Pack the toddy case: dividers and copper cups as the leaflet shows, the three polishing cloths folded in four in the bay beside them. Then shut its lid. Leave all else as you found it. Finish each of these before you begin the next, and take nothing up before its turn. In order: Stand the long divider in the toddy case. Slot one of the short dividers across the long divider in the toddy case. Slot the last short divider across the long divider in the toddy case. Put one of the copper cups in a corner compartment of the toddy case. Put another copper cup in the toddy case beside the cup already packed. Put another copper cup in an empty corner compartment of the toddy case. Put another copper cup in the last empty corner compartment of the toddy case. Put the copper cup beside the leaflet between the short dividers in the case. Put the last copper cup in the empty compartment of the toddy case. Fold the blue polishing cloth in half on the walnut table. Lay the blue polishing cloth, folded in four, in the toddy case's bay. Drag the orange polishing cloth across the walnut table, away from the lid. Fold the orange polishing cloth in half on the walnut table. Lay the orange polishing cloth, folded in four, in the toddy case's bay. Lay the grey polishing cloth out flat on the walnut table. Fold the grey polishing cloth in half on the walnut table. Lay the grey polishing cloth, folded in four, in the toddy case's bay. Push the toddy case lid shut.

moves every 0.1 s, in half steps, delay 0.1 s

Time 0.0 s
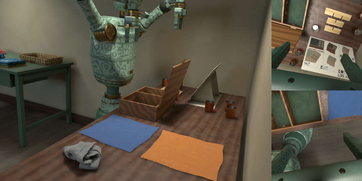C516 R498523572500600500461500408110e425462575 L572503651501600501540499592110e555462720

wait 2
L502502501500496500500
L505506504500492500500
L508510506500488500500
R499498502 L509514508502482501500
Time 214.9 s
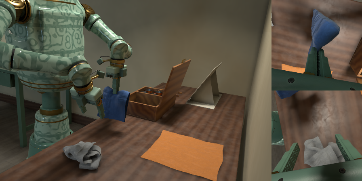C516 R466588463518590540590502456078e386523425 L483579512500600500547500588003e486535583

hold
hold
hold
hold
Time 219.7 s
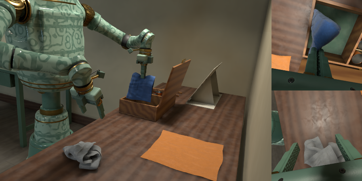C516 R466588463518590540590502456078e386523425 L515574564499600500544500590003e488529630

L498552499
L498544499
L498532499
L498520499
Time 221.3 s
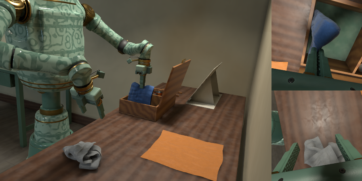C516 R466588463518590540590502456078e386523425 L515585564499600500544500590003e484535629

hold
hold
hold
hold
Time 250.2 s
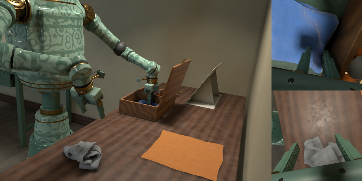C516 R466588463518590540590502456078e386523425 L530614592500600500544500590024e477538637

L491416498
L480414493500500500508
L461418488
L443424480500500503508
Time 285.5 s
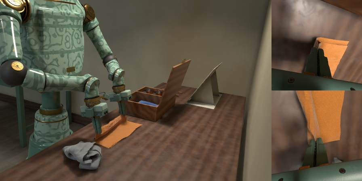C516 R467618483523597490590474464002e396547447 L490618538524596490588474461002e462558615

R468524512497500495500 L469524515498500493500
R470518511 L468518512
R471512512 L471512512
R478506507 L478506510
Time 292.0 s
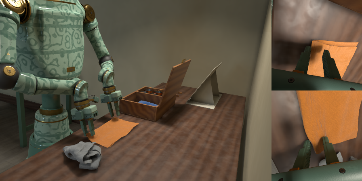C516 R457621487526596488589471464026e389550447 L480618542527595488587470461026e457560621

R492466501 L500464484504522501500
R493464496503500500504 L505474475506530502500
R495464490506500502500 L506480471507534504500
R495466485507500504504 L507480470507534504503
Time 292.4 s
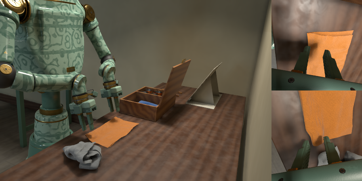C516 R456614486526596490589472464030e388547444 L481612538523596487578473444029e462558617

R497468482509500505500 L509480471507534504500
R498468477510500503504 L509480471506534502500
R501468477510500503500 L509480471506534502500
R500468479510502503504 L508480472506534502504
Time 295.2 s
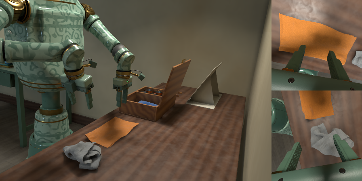C516 R455578460512595527590501456069e379521423 L490592507500600500461500408048e481539579

L475558505
L468572507500502500500
L465580507
L469582505
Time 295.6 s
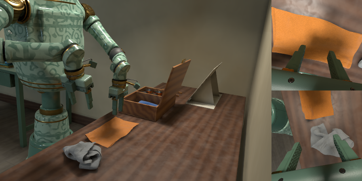C516 R455578460512595527590501456069e379521423 L484606508499600500460500408048e476545580

L478584505
L487580502
L496564502
L497542500
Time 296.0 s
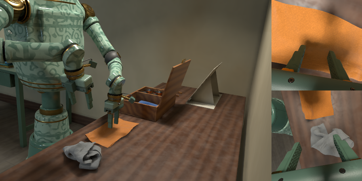C516 R455578460512595527590501456069e379521423 L481622509499600500460500409048e470549578

L499520502
hold
L500500500
hold
hold
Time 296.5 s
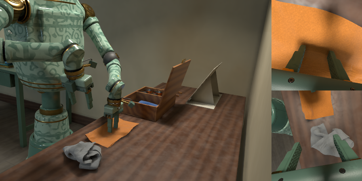C516 R455578460512595527590501456069e379521423 L481625509500600500460500408048e469549577

hold
L500502500
L502504501
L499504502
L499504502
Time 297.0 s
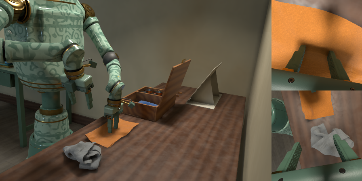C516 R455578460512595527590501456069e379521423 L481626509500600500460500408048e469549577

L500506500
L500506500
hold
hold
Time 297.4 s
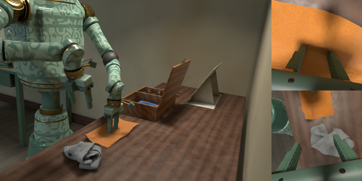C516 R455578460512595527590501456069e379521423 L481626509500600500460500408048e469549576

hold
L499504502500500500495
hold
hold
hold
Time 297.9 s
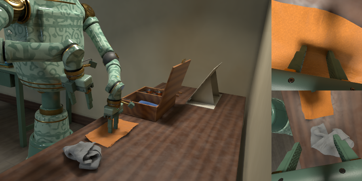C516 R455578460512595527590501456069e379521423 L481626509500600501460501408043e469549576

L500504500497500500493
hold
L499506502500500500494
hold
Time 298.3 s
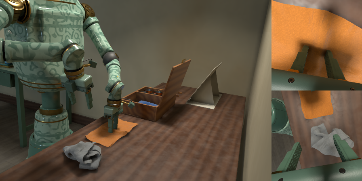C516 R455578460512595527590501456069e379521423 L481626509500600500460500408031e469549577

L498504499500500500494
hold
L499504502499500502493
hold
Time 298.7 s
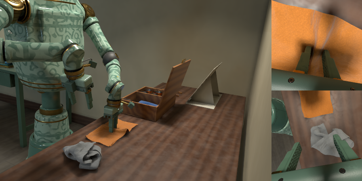C516 R455578460512595527590501456069e379521423 L481626509500600500460500408018e469549576

L499504502500500500494
hold
L499506502500500500493
L499506502500500500493
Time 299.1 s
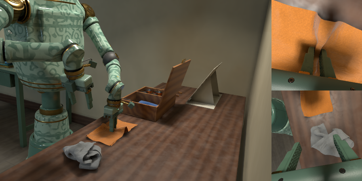C516 R455578460512595527590501456069e379521423 L481626509500600500460500409009e469549576

L499506502500500500495
L499504502500500500495
hold
hold
hold
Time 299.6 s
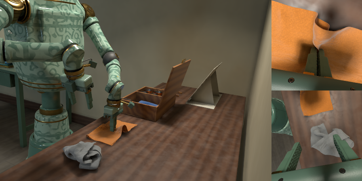C516 R455578460512595527590501456069e379521423 L481626509501600500460500409003e469549577

L499504502499500502490
hold
hold
L500494500
L499486502
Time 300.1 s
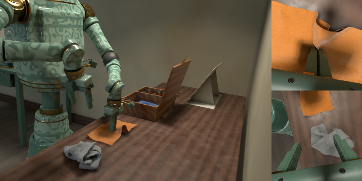C516 R455578460512595527590501456069e379521423 L481626509500600500460500409003e469550577

L500472500
L499462502
L500452503
L499446502
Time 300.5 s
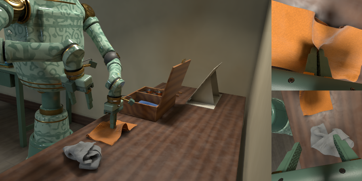C516 R455578460512595527590501456069e379521423 L481620509500600499460500409003e472549579

L500444500
L500446500
L500446500
L499446502
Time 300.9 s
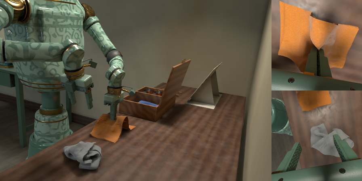C516 R455578460512595527590501456069e379521423 L481608509500600499460499409003e475546581

L499446502
L499446502
L498446499
L498444499
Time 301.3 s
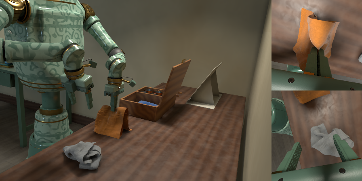C516 R455578460512595527590501456069e379521423 L481597509500600499460499408003e479543581

L499446502502500501500
L499446502
L500452500
L500460500
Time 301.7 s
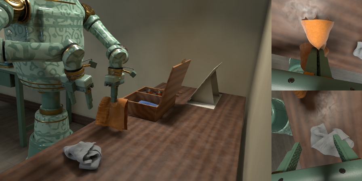C516 R455578460512595527590501456069e379521423 L481586509500600500460500408003e483538581

L499470502
L499480502
L500490500
hold
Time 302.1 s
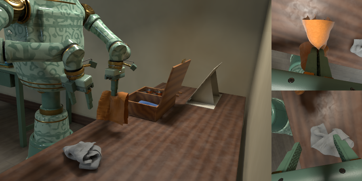C516 R455578460512595527590501456069e379521423 L481581509500600500460500408003e485536580

hold
hold
hold
hold
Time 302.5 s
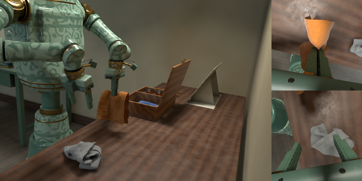C516 R455578460512595527590501456069e379521423 L481581509500600500460500408003e485535580

hold
hold
hold
hold
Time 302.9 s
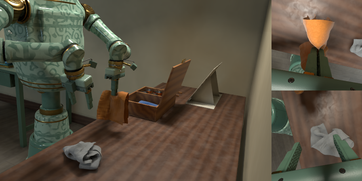C516 R455578460512595527590501456069e379521423 L481581509500600500460500408003e485535580

hold
L499498502500494500500
L500498503500488500500e497504500
L503498505500482500500
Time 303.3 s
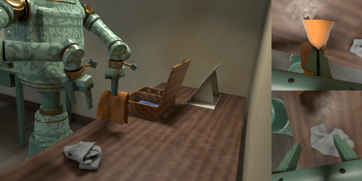C516 R455578460512595527590501456069e379521423 L481580509500600500462500407003e485536580

L505500507500476500500
L506500508500468500500
L506500508500466500500
L505500510502464501500
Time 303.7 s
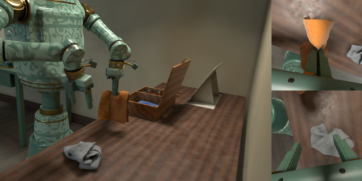C516 R455578460512595527590501456069e379521423 L482581510500600500481500402003e485535582

L505500510502464501500
L506500508500464500500
L506500508500466500500
L508500509500466500500
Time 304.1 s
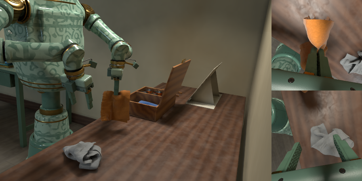C516 R455578460512595527590501456069e379521423 L483581512500600500506500400003e487534584

L507500511500464500500
L505498510500464500500e501502508
L506500508502464501500
L506500508502464501500
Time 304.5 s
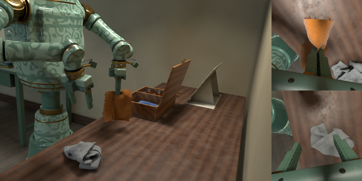C516 R455578460512595527590501456069e379521423 L485581514500600500531500405003e487534585

L508500509500464500500
L505500510500464500500
L505500510500466500500
L505500510500466500500
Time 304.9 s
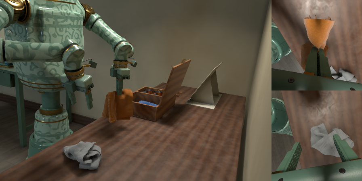C516 R455578460512595527590501456069e379521423 L486581515500600500554500416003e488533587

L506500508500464500500
L506500508500464500500
L506500508502464501500
L505500510502466501500
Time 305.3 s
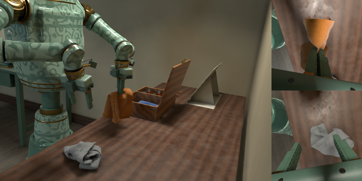C516 R455578460512595527590501456069e379521423 L488581517500600500574500432003e490532589

L507498511500466500500
L508498509500464500500e501502511
L508500509500464500500
L505502510500464500500
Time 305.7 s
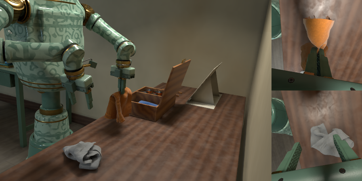C516 R455578460512595527590501456069e379521423 L489581519500600500588500453003e490532591

L507502511500466500500
L507502511500464500500
L508500512500464500500
L508500512500464500500
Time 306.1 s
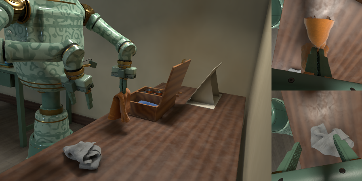C516 R455578460512595527590501456069e379521423 L491582521500600500597500477003e491532593

L508502512500466500500
L508502512500466500500
L508502512500464503500
L508502512500464503500
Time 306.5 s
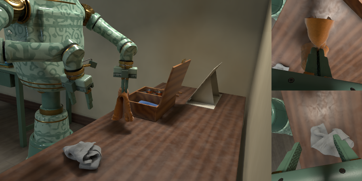C516 R455578460512595527590501456069e379521423 L493582523500600500600500502003e492531596

L507502514500464500500
L505502512500464500500e500504513
L507502511500464500500
L508502512500466500500
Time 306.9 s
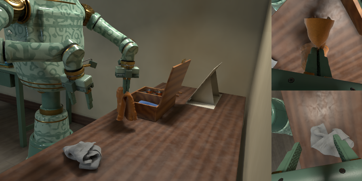C516 R455578460512595527590501456069e379521423 L494583526499600500596501528003e492531598

L508500512500466500500
L508502512500464500500
L508502512500464500500
L508502512500464500500
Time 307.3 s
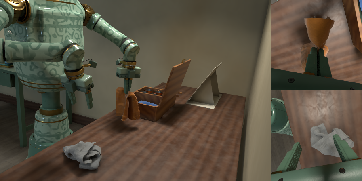C516 R455578460512595527590501456069e379521423 L496584528500600500586500551003e493530601

L508502512500464500500
L508502512502466501500
L505500512502466501500
L505500512500464500500
